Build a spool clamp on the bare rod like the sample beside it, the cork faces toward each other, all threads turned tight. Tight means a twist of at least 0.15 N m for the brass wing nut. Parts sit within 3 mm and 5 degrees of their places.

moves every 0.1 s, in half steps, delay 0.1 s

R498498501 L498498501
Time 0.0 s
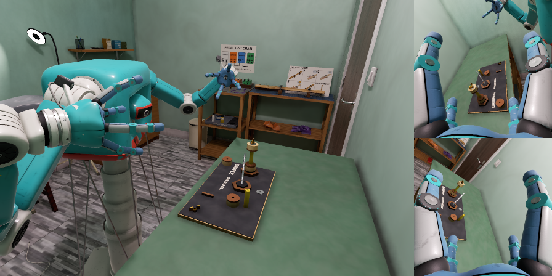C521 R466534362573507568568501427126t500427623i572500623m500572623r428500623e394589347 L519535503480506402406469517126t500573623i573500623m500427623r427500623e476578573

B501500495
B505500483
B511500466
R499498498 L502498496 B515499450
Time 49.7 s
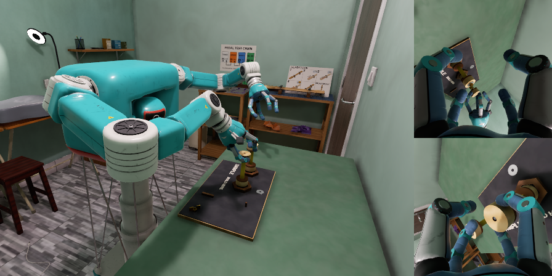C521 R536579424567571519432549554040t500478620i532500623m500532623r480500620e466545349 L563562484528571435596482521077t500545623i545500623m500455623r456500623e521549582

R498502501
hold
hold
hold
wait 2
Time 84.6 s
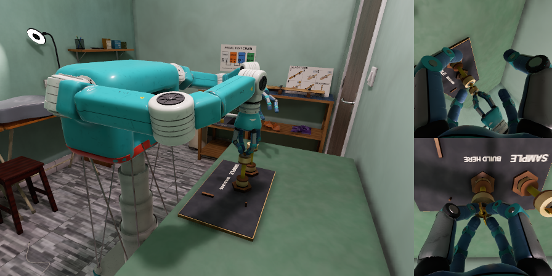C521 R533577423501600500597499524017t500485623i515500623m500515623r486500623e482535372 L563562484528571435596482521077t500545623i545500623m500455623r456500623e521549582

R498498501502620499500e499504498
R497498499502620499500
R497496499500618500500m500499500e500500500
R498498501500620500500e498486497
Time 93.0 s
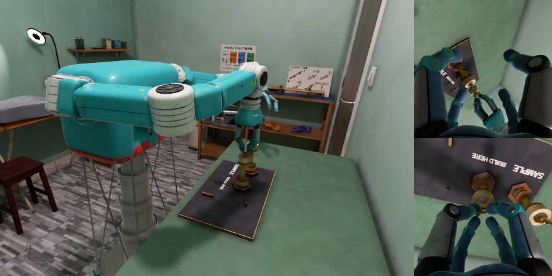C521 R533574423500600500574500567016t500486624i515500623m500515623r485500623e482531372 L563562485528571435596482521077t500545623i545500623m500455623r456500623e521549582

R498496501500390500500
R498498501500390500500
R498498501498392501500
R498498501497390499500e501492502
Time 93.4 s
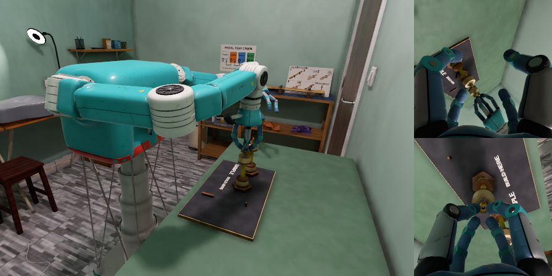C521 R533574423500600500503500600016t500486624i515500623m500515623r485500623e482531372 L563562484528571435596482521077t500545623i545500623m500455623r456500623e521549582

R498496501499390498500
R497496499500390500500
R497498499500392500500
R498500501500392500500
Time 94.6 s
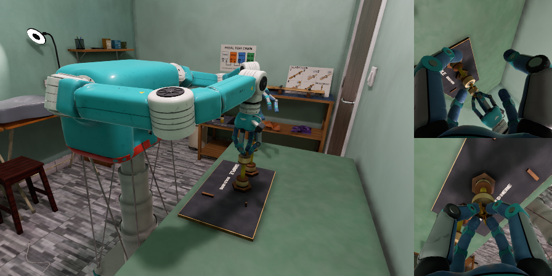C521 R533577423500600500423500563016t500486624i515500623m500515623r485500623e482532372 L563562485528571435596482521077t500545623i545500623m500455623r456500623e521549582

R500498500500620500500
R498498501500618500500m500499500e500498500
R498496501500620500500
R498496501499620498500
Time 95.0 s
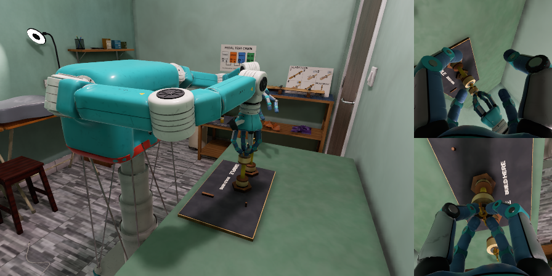C521 R533577423500600500499500600017t500485623i515500623m500515623r485500623e482533372 L563562484528571435596482521077t500545623i545500623m500455623r456500623e521549582

R498498501500620500500
R498498501502620499500m500499500
R500498500502620499500
R498496501500620500500e501498502
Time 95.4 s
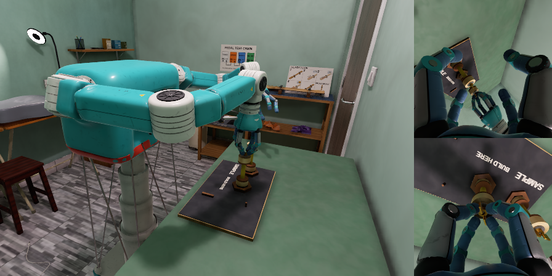C521 R533577423500600500577500564016t500485623i515500623m500515623r485500623e482534372 L563562484528571435596482521077t500545623i545500623m500455623r456500623e521549582

R498496501500620500500
R498498501500620500500m500499500
R497498499502620499500
R497498499502620499500
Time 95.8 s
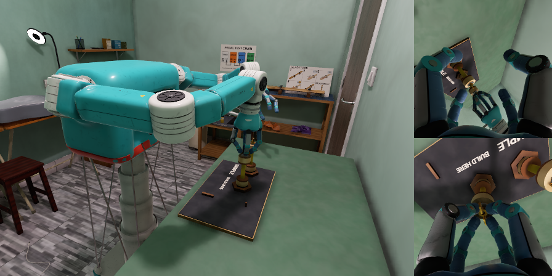C521 R533577423500600500598500481016t500485623i515500623m500515623r485500623e483534372 L563562484528571435596482521077t500545623i545500623m500455623r456500623e521549582

R498498501500620500500e501502502
R498498501500620500500
R498496501500620500500t500500501
R498498501500620500500
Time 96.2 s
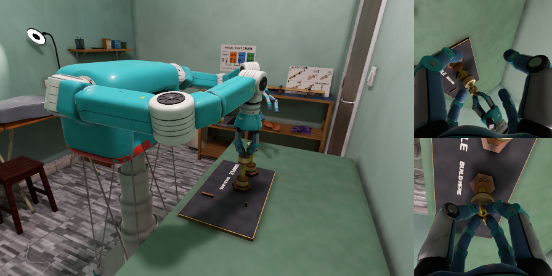C521 R533577423500600500547500412016t500485623i515500623m500515623r485500623e483535372 L563562485528571435596482521077t500545623i545500623m500455623r456500623e521549582

R498498501500618500500t500501500
R498498501501612497500e498502497
R499498498499572498500
R499496498
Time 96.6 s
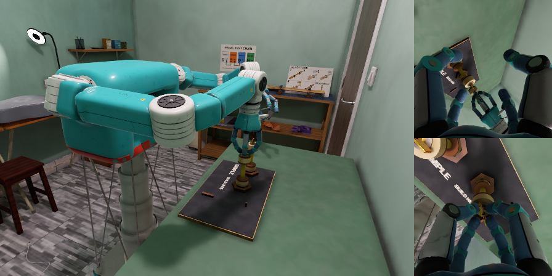C521 R533577423500600500468500405016t500485623i515500623m500515623r485500623e483537372 L563562485528571435596482521077t500545623i545500623m500455623r456500623e521549582

R498496501500504500500
hold
R498498501m500499499
R498496501500496500500
R498488501500476500500
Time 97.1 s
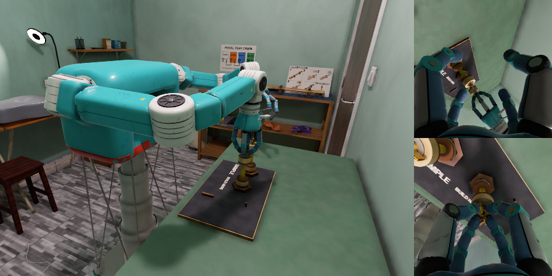C521 R533577423500600500464500407016t500485623i515500623m500515623r485500623e483537372 L563562484528571435596482521077t500545623i545500623m500455623r456500623e521549582

R498480501500452500500
R498480501500420500500
R498484501500396500500m500501500
R498490501500388500500
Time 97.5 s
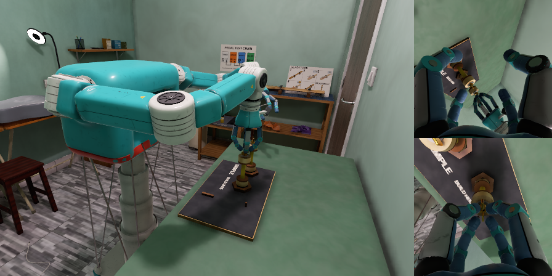C521 R533574423500600500508500400015t500486623i515500623m500514623r485500623e483534372 L563562485528571435596482521077t500545623i545500623m500455623r456500623e521549582

R497496499498390501500
R497498499498390501500
R498498501500390500500e498492497
R498496501500390500500
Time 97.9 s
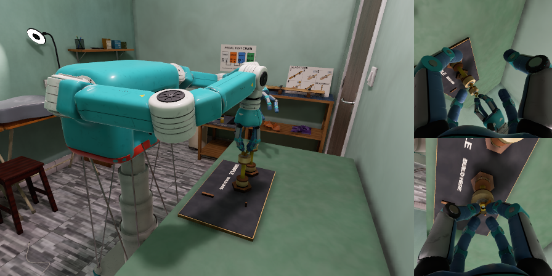C521 R533574423500600500571500430016t500486623i515500623m500515623r485500623e483534372 L563562484528571435596482521077t500545623i545500623m500455623r456500623e521549582

R498496501500390500500
R498498501500390500500
R500498500500392500500
R498496501500392500500
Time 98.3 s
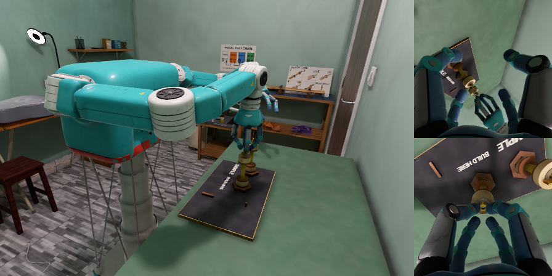C521 R533574423500600500600500503016t500486623i515500623m500515623r485500623e483533372 L563562485528571435596482521077t500545623i545500623m500455623r456500623e521549582

R498496501500392500500
R498496501500390500500
R498498501497390499500e500494500
R498498501497390499500
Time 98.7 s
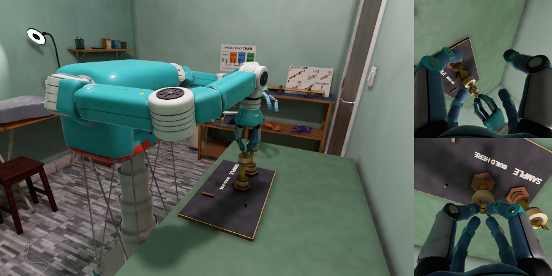C521 R533574423500600501568500574016t500486623i515500623m500515623r485500623e483533372 L563562485528571435596482521077t500545623i545500623m500455623r456500623e521549582

R498498501500390500500
R497496499500390500500
R497498499500392500500
R498498501498392501500e501494502
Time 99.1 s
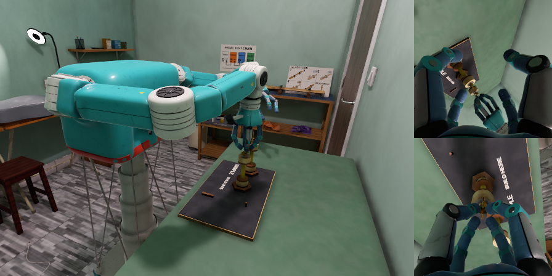C521 R533574423500600500492500600016t500486623i515500623m500515623r485500623e483532372 L563562484528571435596482521077t500545623i545500623m500455623r456500623e521549582

R498498501498392501500
R500496500500390500500
R498498501500392500500
R498504501500396500500
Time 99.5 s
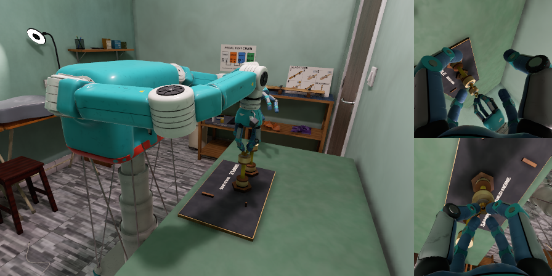C521 R533574423500600500417500556016t500486623i515500623m500515623r485500623e483532372 L563562485528571435596482521077t500545623i545500623m500455623r456500623e521549582

R498512501500410500500
R498514501500462500500e498502497
R498512501499522498500
R497504499499572498500
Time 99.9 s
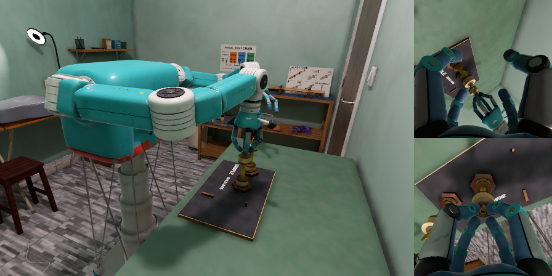C521 R533577423500600500401500516016t500486623i515500623m500515623r485500623e483532372 L563562484528571435596482521077t500545623i545500623m500455623r456500623e521549582

R497500499502604499500
R498498501502616499500
R498498501500620500500
R498498501500620500500
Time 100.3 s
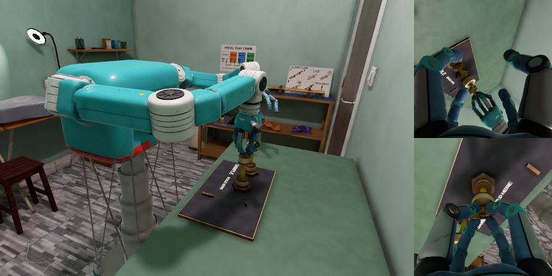C521 R533577423500600500430500571016t500486623i515500623m500515623r485500623e482534372 L563562484528571435596482521077t500545623i545500623m500455623r456500623e521549582

R498498501500620500500i500500501e501500502
R498498501502620499500r501500500
R500496500502620499500
R498498501500620500500i499500500
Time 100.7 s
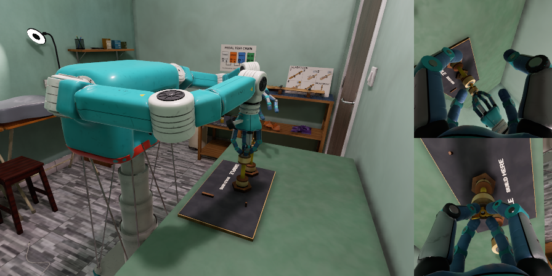C521 R533577423500600500521500598016t500486623i515500624m500515623r485500623e482535372 L563562485528571435596482521077t500545623i545500623m500455623r456500623e521549582

R498498501500620500500
R498498501500620500500e501500502
R497498499500620500500
R497498499502620499500i499500499
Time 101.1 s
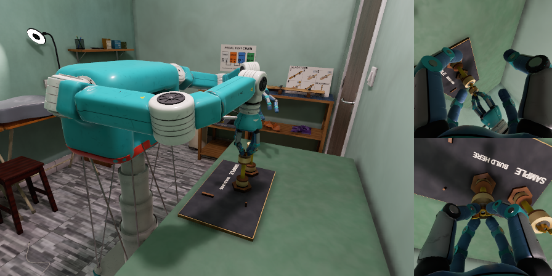C521 R533577423500600500583500555016t500486623i515500624m500515623r485500623e483535372 L563562484528571435596482521077t500545623i545500623m500455623r456500623e521549582

R498498501502620499500
R498498501500620500500
R498496501500620500500
R500496500500620500500e501502502
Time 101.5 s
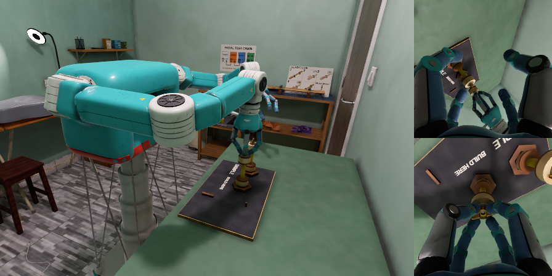C521 R533578423500600500596500470016t500486623i515500623m500515623r485500623e483537372 L563562484528571435596482521077t500545623i545500623m500455623r456500623e521549582

R500498500502620499500
R498498501502620499500e501484497
R497498499500620500500i498500500
R497496499500620500500
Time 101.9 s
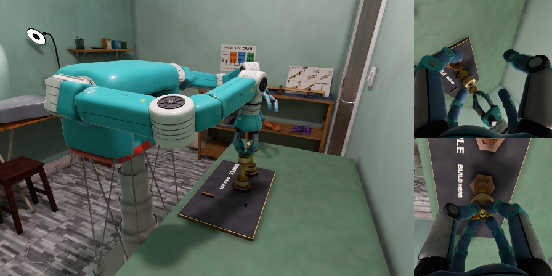C521 R533578423500600500538501408016t500486623i515500623m500515623r485500623e483536372 L563562484528571435596482521077t500545623i545500623m500455623r456500623e521549582

R498498501500612500500i498500499e500500500
R498498501500572500500
hold
hold
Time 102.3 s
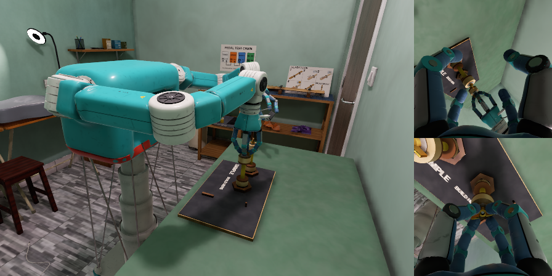C521 R533578423500600500466500406016t500486623i514500623m500515623r485500623e483535372 L563562484528571435596482521077t500545623i545500623m500455623r456500623e521549582

Rr502500499
R498496501499496498500
R498488501499478498500
R498480501500452500500i499500500
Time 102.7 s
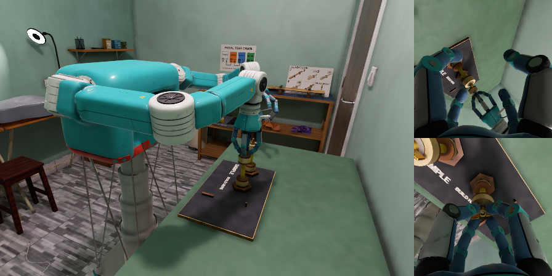C521 R533578423500600500465500406016t500486623i514500623m500515623r485500623e482535372 L563562484528571435596482521077t500545623i545500623m500455623r456500623e521549582

R498478501500420500500r501500500
R498484501500396500500i501500500r499500500
R498490501498388501500i501500500
R498494501498388501500
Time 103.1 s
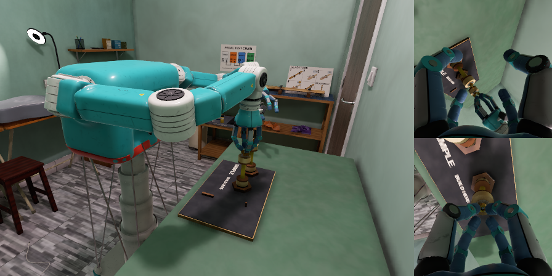C521 R533574423500600500518500402016t500486623i514500623m500515623r486500623e483533372 L563562485528571435596482521077t500545623i545500623m500455623r456500623e521549582

R498496501500390500500
R498498501500390500500e498494497
R497498499500390500500
R498498501500390500500
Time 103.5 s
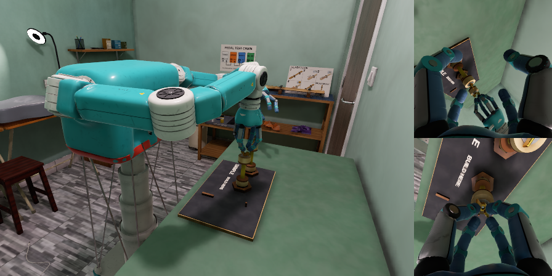C521 R533574423500600500584500446016t500486623i514500623m500515623r485500623e483533372 L563562484528571435596482521077t500545623i545500623m500455623r456500623e521549582

R498498501500390500500
R500498500498392501500
R499496498498390501500
R498496501500390500500e499492498
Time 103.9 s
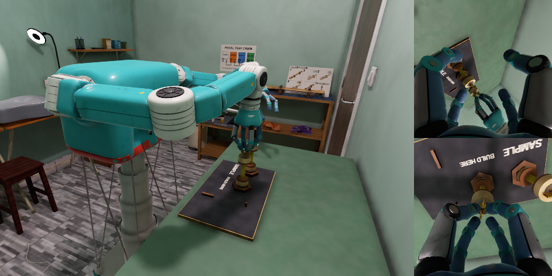C521 R533574423500600500597500523016t500486623i514500623m500515623r485500623e483532372 L563562484528571435596482521077t500545623i545500623m500455623r456500623e521549582

R498496501500392500500
R498498501499390498500
R498498501500390500500
R498496501500392500500
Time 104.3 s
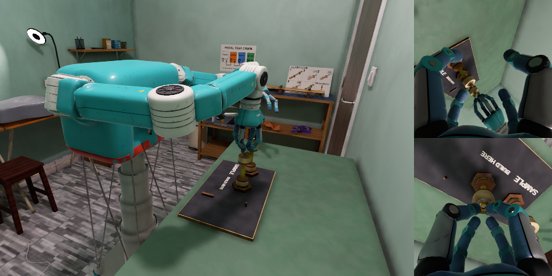C521 R533574423500600500550500586016t500486623i514500623m500515623r485500623e482531372 L563562484528571435596482521077t500545623i545500623m500455623r456500623e521549582

R498496501500390500500
R498498501497390499500
R498498501497390499500e501496502
R498496501500390500500
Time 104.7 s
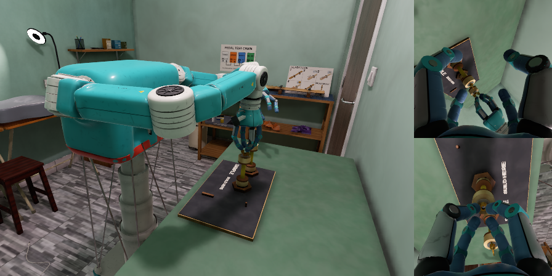C521 R533574423500600500473500596016t500486623i514500623m500515623r485500623e483532372 L563562484528571435596482521077t500545623i545500623m500455623r456500623e521549582

R497496499500390500500
R497500499500392500500
R498506501500396500500
R498512501500412500500e499502498
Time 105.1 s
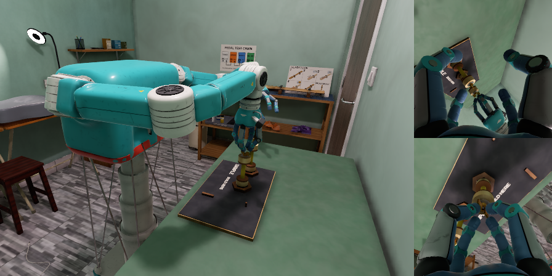C521 R533574422500600500412500547016t500486623i514500623m500515623r485500623e482531372 L563562484528571435596482521077t500545623i545500623m500455623r456500623e521549582

R498514501500464500500
R497510499500522500500
R498506501500572500500
R498500501499602498500
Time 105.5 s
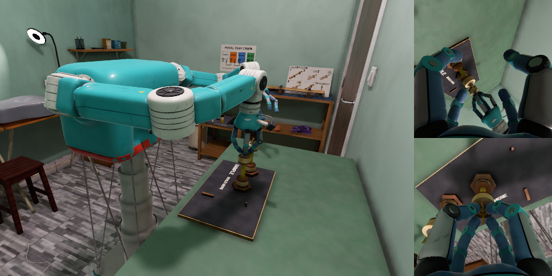C521 R533577423500600500404500527016t500486623i514500623m500515623r485500623e482533372 L563562484528571435596482521077t500545623i545500623m500455623r456500623e521549582

R498498501500616500500
R498498501500620500500e500500500
R498498501500620500500
R498496501500620500500m500499501
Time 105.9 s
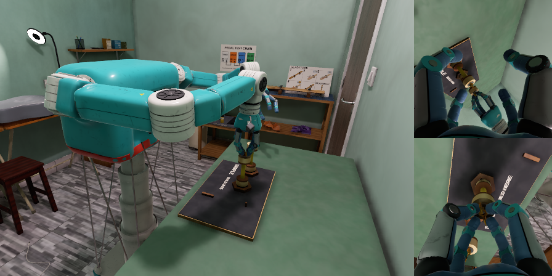C521 R533578423500600500447500585016t500486623i514500623m500515623r485500623e482533372 L563562484528571435596482521077t500545623i545500623m500455623r456500623e521549582

R498496501502620499500
R497498499502622499500t500500499
R498498501500620500500e501500502
R500498500500618500500
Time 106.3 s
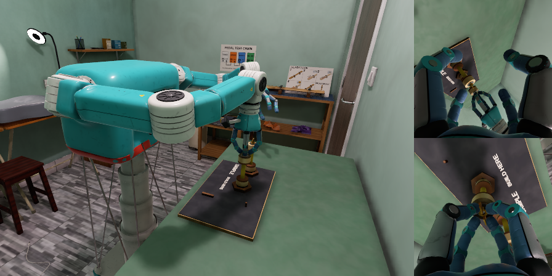C521 R533578423500600500532500595016t500485623i514500623m500515624r485500623e482534372 L563562484528571435596482521077t500545623i545500623m500455623r456500623e521549582

R498496501500618500500m500499499
R497498499500620500500t500500501
R498498501502622499500
R498498501502620499500e499504498
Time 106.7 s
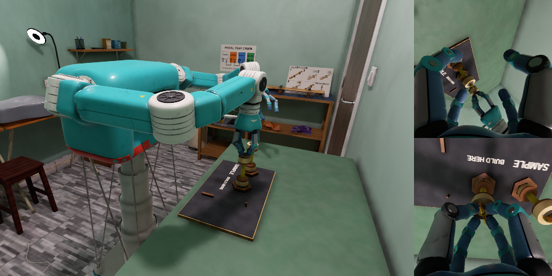C521 R533578423500600500593500536017t500485623i514500623m500515624r485500623e483535372 L563562484528571435596482521077t500545623i545500623m500455623r456500623e521549582

R498498501500620500500t500501500
R498496501500620500500
R498498501500620500500
R498498501502620499500t500501499m500499499e499504498
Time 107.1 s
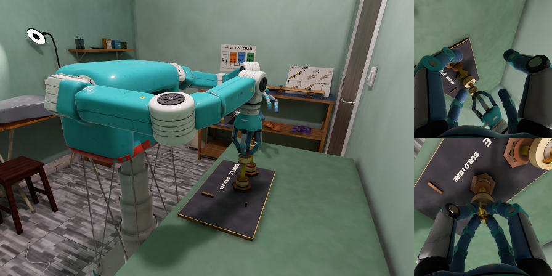C521 R533578423500600500587500450017t500485624i514500623m500515623r485500623e483536372 L563562485528571435596482521077t500545623i545500623m500455623r456500623e521549582

R498496501502620499500
R499496498500620500500
R498498501500620500500
R498498501499612498500
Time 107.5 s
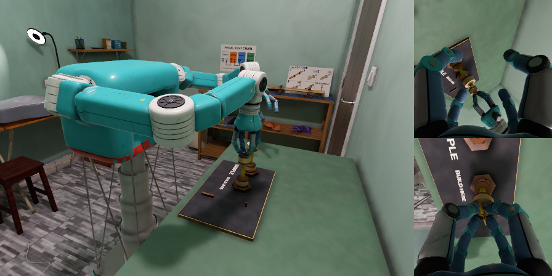C521 R533578423500600500506500400017t500485623i514500623m500515623r485500623e483538372 L563562484528571435596482521077t500545623i545500623m500455623r456500623e521549582

R498496501500570500500
R498496501500528500500
hold
hold
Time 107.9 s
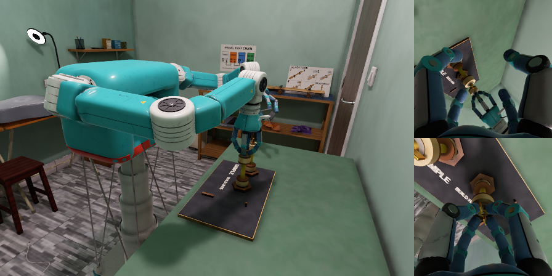C521 R533578423500600500464500407016t500485623i514500623m500515623r485500623e483539373 L563562484528571435596482521077t500545623i545500623m500455623r456500623e521549582

R497488499500476500500
R498480501500448500500e502478499
R498478501500418500500m500499500e500468496
R498484501500396500500e500464496
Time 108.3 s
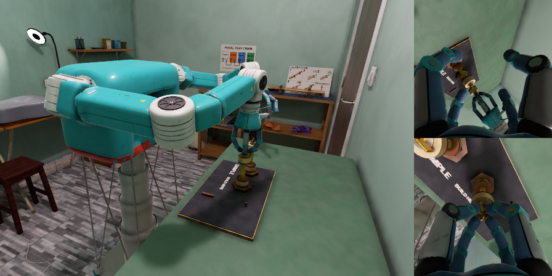C521 R533576423500600500481500402016t500486623i514500623m500514623r485500623e483537373 L563562484528571435596482521077t500545623i545500623m500455623r456500623e521549582

R497490499500388500500m500500501
R499496498500390500500
R498496501500390500500
R498498501500392500500
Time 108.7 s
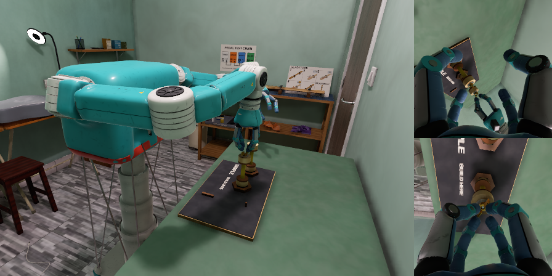C521 R533574422500600500564500423015t500486623i514500623m500514623r485500623e483532372 L563562484528571435596482521077t500545623i545500623m500455623r456500623e522550582

R498498501498390501500
R498498501498390501500e501492502
R498496501500392500500
R498496501500392500500
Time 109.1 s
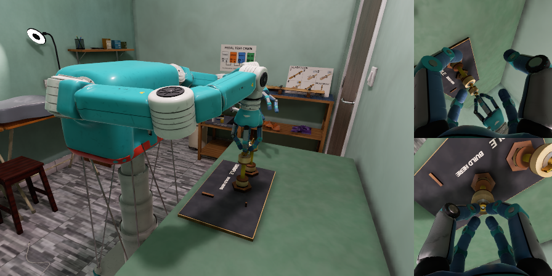C521 R533574423500600500599500483015t500486623i514500623m500514624r485500623e483532372 L563562484528571435596482521077t500545623i545500623m500455623r456500623e522550582

R498498501500390500500
R498498501500390500500
R498498501500390500500e500492500
R498498501499392498500
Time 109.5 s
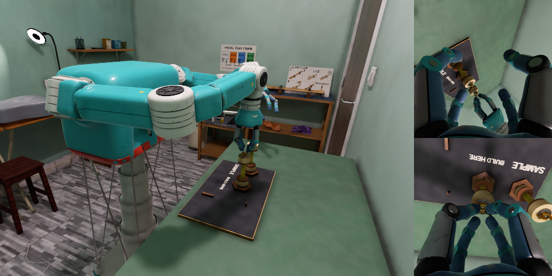C521 R533574423500600500574500567015t500486623i514500623m500514624r485500623e482531372 L563562485528571435596482521077t500545623i545500623m500455623r456500623e522549582

R497496499499392498500
R497498499498390501500
R500496500498390501500
R499496503500390500500
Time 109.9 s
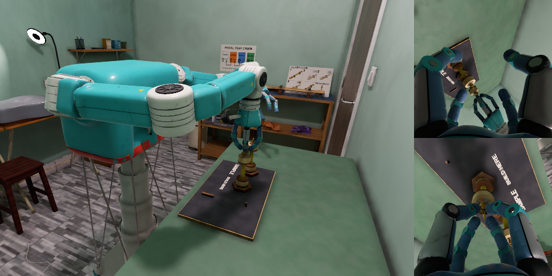C521 R533574422500600500503500600015t500486623i514500623m500514624r485500623e482531372 L563562484528571435596482521077t500545623i545500623m500455623r456500623e521549582

R498496501500390500500
R497498499500390500500
R498498501500392500500e500496500
R498498501499392498500
